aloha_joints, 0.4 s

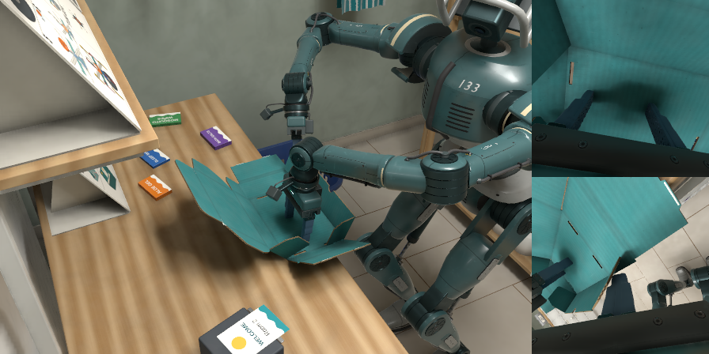R joints 70 68 -80 120 -90 51 -103, 429 -170 892, 25 55 -80, -39 -70 -60, 0. L joints 95 12 -105 76 -86 75 -119, 529 25 876, 10 0 -100, -3 -100 0, 79. Torso joints 345. Base. Camera 996 892 1840, -31 -70 -64, -91 42 -2
[1.664, 0.212, -1.840, 1.326, -1.506, 1.311, -2.068, 0.72, 1.227, 1.178, -1.390, 2.095, -1.572, 0.896, -1.802, 0.00, 0.345, 0.000, 0.000, 0.000]

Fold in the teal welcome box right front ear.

[1.652, 0.200, -1.855, 1.314, -1.516, 1.308, -2.064, 0.73, 1.273, 0.948, -1.351, 1.830, -1.316, 1.011, -1.741, 0.00, 0.345, 0.000, 0.000, 0.000]
